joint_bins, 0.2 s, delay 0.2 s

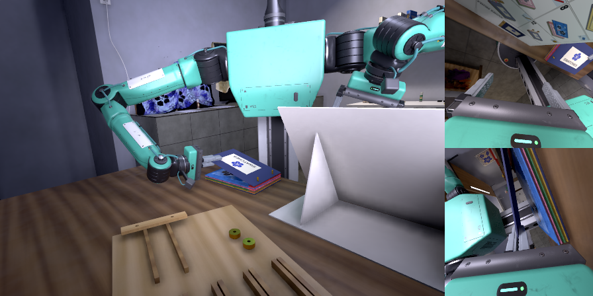R joints 58 64 -107 114 -29 74 -19, 239 -193 76, -71 70 -6, -13 -22 -97, 2. L joints 100 63 -104 131 118 -81 49, 343 217 206, -40 -23 -89, -20 -92 33, 110. Torso joints 596. Base. Camera 1034 52 312, -94 -27 -23, -26 96 -7

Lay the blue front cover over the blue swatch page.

128 128 128 128 127 127 128 98 128 128 128 128 128 128 128 255 128 128 128 128
